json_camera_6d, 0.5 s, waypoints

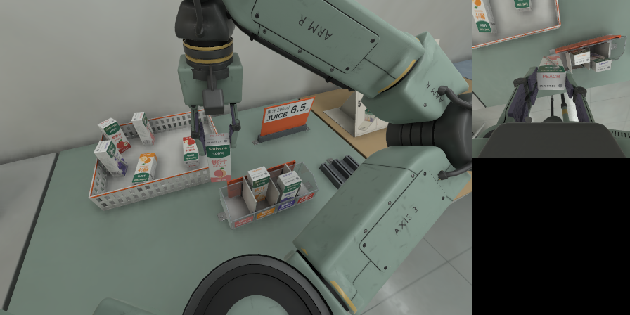R -37 -34 364, -1 67 74, 99 -9 9, 47. Base. Head 15 48. Camera 1324, 0 -67 -74
{"arm": {"position": [-0.037, -0.034, 0.364], "rotation": [-0.122, -0.738, 0.664, 0.993, -0.086, 0.087], "gripper": 0.047}, "base": [0.000, 0.000, 0.000], "head": [0.260, 0.836]}

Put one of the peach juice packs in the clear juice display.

{"arm": {"position": [-0.004, -0.030, 0.363], "rotation": [-0.357, -0.693, 0.627, 0.934, -0.267, 0.237], "gripper": 0.044}, "base": [0.000, 0.000, 0.000], "head": [0.260, 0.834]}
